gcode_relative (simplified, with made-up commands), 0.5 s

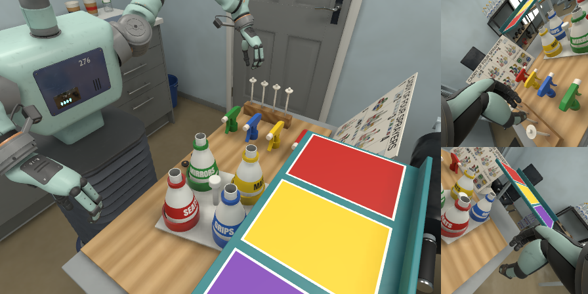R 454 -229 254, 0 0 -100, 97 26 0, 38, tips 13 14 105, 20 64 105, 5 65 106. L 382 451 233, 1 -1 -100, -97 24 -1, 17, tips 13 -25 104, 20 -54 105, 5 -54 105. Base. Camera 792 -307 607, -44 61 -66, 82 57 -2

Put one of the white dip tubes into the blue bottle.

T1 G91 G1 X0.0 Y0.0 Z0.0 A0.0 B0.0 C0.0 S38.5
T2 G91 G1 X-5.7 Y32.2 Z-36.6 A0.4 B0.4 C-0.7 S17.4
